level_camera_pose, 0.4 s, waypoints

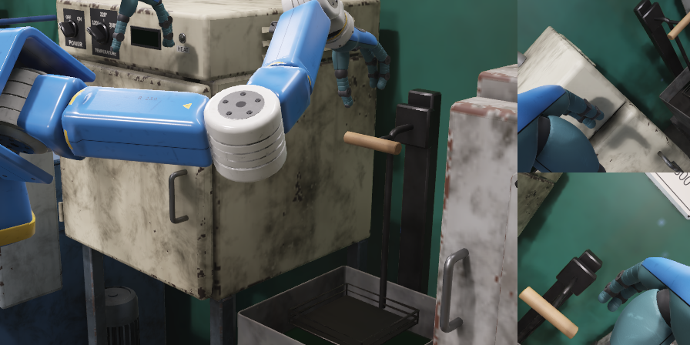R 181 271 1388, 20 96 20, 68 -28 67, 64, tips 15 8 124, 21 87 126, 4 87 125. L -218 210 1527, 0 100 0, -77 0 -64, 96, tips 15 12 123, 21 -106 124, 4 -106 125. Camera 1632, 0 29 96, 100 0 0
R545568597520596520568472567064t500500500i500500500m500500500 L446552632500600500423500436096t500500500i500500500m500500500

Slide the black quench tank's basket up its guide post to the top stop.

R545567597520596520568472567064m500499500 L445552632
